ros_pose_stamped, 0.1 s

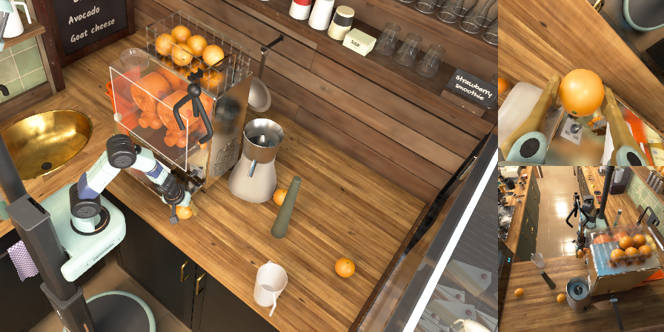R 331 -144 1009, 34 -6 -94, -38 91 -19, 64. Camera -301 -710 2264, 57 32 -76, 61 -78 13
pose: {position: {x: 0.3312, y: -0.1436, z: 1.0090}, orientation: {x: -0.207, y: 0.963, z: -0.066, w: 0.162}}
gripper: {position: 0.0642}

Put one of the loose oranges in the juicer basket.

pose: {position: {x: 0.3312, y: -0.1436, z: 1.0310}, orientation: {x: -0.207, y: 0.962, z: -0.066, w: 0.162}}
gripper: {position: 0.0600}
